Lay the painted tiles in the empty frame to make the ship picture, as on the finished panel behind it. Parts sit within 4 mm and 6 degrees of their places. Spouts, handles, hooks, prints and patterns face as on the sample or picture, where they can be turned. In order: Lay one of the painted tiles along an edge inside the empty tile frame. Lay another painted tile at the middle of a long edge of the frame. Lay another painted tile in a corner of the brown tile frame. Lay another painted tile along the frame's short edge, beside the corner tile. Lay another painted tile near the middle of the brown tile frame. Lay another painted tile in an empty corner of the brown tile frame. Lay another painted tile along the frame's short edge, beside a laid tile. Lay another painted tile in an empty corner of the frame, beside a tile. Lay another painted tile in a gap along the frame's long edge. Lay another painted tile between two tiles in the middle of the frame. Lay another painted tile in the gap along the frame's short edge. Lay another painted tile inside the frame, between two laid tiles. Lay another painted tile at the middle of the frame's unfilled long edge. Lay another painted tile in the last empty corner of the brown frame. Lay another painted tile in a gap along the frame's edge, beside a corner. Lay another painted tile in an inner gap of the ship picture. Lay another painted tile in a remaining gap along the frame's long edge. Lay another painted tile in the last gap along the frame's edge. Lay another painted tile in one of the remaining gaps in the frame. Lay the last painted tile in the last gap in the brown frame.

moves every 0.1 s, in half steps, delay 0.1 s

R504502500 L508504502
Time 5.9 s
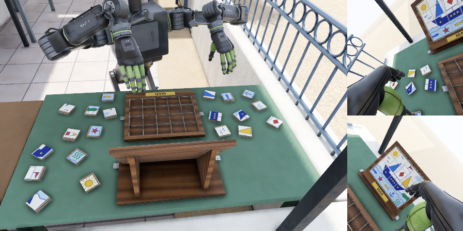C544 R472624417499600498543499410096t515488623i521606624m504606625r487607622l472604602e406613449 L554644476506600497454505588096t515512623i521394624m504394625r488393622l472396602e594627556

hold
R505502494i501500500r500489501l500498501
Ri502500500m501500500r500458494l502476507
Ri502500500m502500500r502437467l506446496
Rm502500500r503451448l507440468
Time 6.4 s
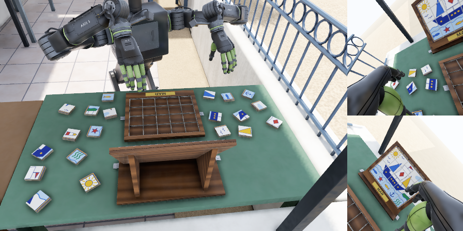C544 R472624417499600498544499410096t515488623i523605624m505606625r488561612l474575609e406613449 L553644476505600497454505589096t515512623i521394624m504394625r488393622l472396602e594627555

Rl505463455
Rl501490466
Rl500500486
Rt500501500i500499500m500499500r500500495l500501494
R498508499t500512501i500492501m500488500
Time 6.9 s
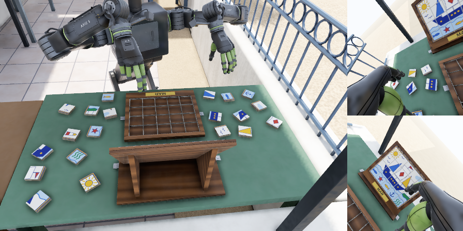C544 R472624417499600498543499410096t515488623i523605624m506606625r490540569l478538562e406613449 L553644476505600497454505589096t515512623i521394624m504394625r488393622l472396602e594627556

R486520502
R474530503t500507501i501493501m500495500
R469534505503500499500i501498500m500499500
R471534506t500508501i500495501m500496500r500501499l500500499
R475532506t500501500i500499500m501500500r500501500
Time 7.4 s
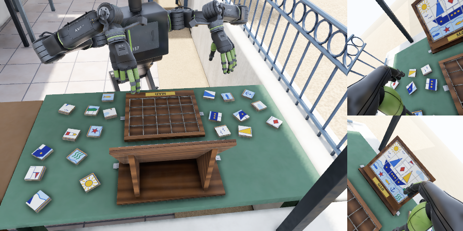C544 R465631420500600499543499410080t515500625i524595626m506595625r490540566l479539560e397618449 L553644476505600497454505589096t515512623i521394624m504394625r488393622l472396602e594627555

R485522504t500509501i500496501m500496500r500500499
R496510500t500497500i500502500m500499500r500500501
Rt500505500i500498500m500495500r500500499
Rt500511499i499495500m500493499r500500497l501500497
R505502494t501515499i499493500m500493499 L503504495
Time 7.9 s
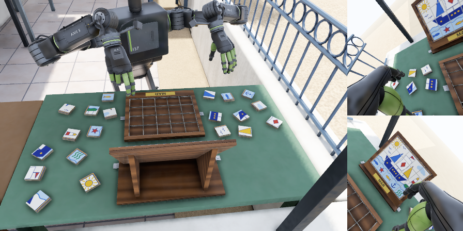C544 R462634421499600499543499410067t515508625i524592626m506589625r490540565l479539558e394620450 L553644476505600497454505589096t515512623i521394624m504394625r488393622l472396602e594627556

Rt500492499i500502499m500505500r500500501l500500501
R504504493503500499500l500500502
R504504491
R508504488l500500501
Rt500498500
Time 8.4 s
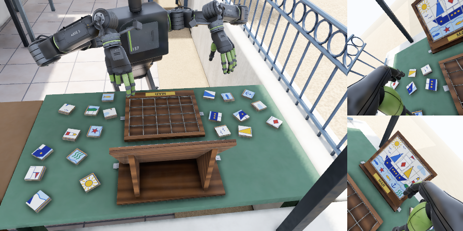C544 R463634420500600500543500410078t515501624i523593625m506594625r490540566l479539559e394620449 L553644476505600497454505589096t515512623i521394624m504394625r488393622l472396602e594627555

hold
hold
hold
hold
Li501500500r500508501l500501501
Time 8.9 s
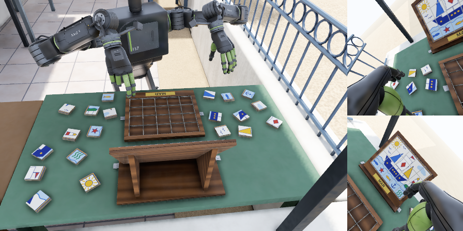C544 R463634420500600500543500410079t515500624i523593625m506594625r490540566l478539559e394620449 L553644476505600497454505589096t515512623i521394624m504394625r488393622l472396602e594627555

Li502500500m501500500r500538496l502520507
Li502500500m502500500r502563471l505552498
Lr502552450l507562471
Lr502524452l505539452
Lr501504474l501512463
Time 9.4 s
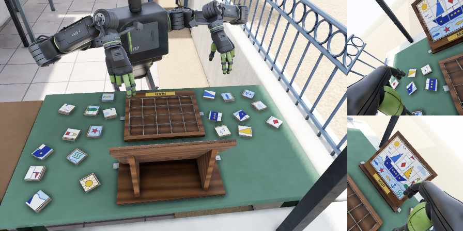C544 R463634420500600500543500410079t515500624i523593625m506594625r490540566l478539559e394620449 L553644476505600497454505589096t515512623i523394624m506394625r490460575l479462577e594627555

Ll500498486
Ll501500498
R502504492 L505504498501504503500t500489501i500508501m500512500r500500499l501500497
R498508486500504500500 L508504502501508503500t500488501
R491520473500510500500 L510504503501520503500t500493501i501507501m500505500
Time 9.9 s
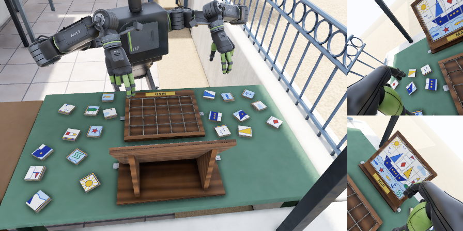C544 R462635419500600499542500409079t515500624i523593625m506594625r490540566l478539559e394620449 L554644477505600497456505590086t515503624i523401625m506403625r490460566l479461560e595628557

R479532456500514500500 L511504505503536504500t500497500i501505500m500503500
R470544443502518501500 L512504508504550506500t500493501m500504500r500499499l500500499
R463552435502522501500 L513504511504560506500t500499500m500502500r500499500l500499500
R459556429500526500500 L513502511503564504500t500491501i499503501m500504500r500500499l500500499
R459556429500526500500e419530534 L513502511503564504500t500502499i499500500m500499500r500500501l500500501
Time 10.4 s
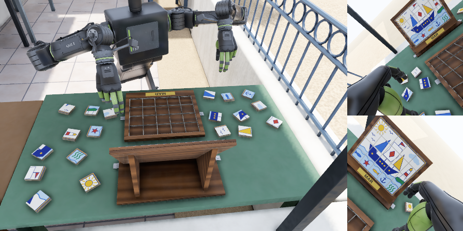C544 R453646405500600500525500403079t515500624i524593625m506594625r490540566l478539559e389627450 L556644480502600498500502600075t515497625i524407626m506407625r490460566l479461559e596633566

R457558428500526500500 L512504512504566502500i500499500
R459556429500526500500 L512504512504566502500
R457558428500526500500 L514502513502566501500
R459558429500524500500 L514502511500566500500t500501500
R459558429498524499500 L514502511500566500500r500500499l500500499e496484462
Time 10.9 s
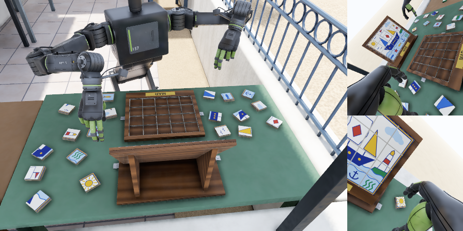C544 R440661387500600500501500400079t515500624i524593625m506594625r490540566l478539559e387632450 L559644485501600499557500582079t515500624i524406626m506406625r490460567l478461560e597637567

R459556429498526499500 L514502511502564501500
R459556429500526500500 L515514514502564501500
R461558430500524500500 L514536511500566500500
R460558432500524500500 L514570511500564500500
R460556432499524502500e482514509 L514604511500562500500
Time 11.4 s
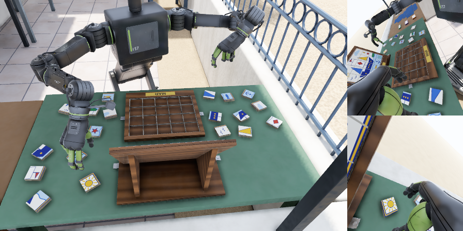C544 R428675369500600500478501402079t515500624i524593625m506594625r490540566l478539559e391637448 L561652489501600500593500536079t515500624i524406626m506406625r490460566l478461559e596641561

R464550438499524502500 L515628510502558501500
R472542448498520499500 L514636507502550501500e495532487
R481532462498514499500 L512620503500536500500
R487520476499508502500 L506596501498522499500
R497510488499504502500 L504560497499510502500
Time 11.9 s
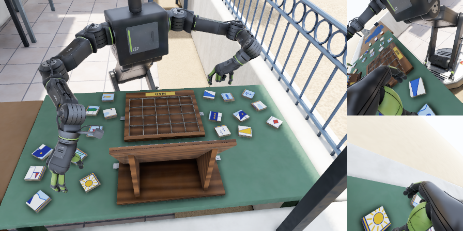C544 R420685357500600500463500407079t515500624i524593625m506594625r490540566l478539559e398640446 L563683492501600500600499497079t515500624i524406626m506406625r490460566l478461559e595651560

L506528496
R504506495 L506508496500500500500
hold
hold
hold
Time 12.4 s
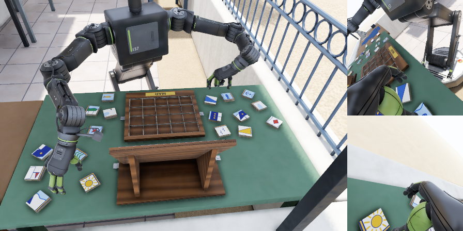C544 R419685357500600499462499407079t515500624i524593625m506594625r490540566l478539559e399640446 L563686493500600500600500495079t515500624i524406626m506406625r490460566l478461559e595653560

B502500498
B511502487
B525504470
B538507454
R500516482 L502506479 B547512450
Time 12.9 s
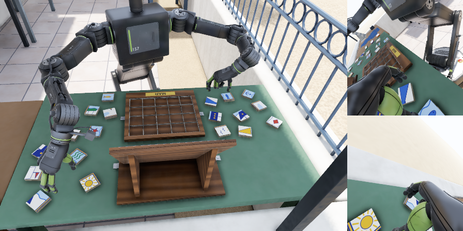C544 R406683357499600499455498411079t515500624i524593625m506594625r490540566l478539559e393640445 L560686481500600499599500488079t515500624i524406626m506406625r490460566l478461559e596653542

B548517460
B539518474
hold
hold
hold
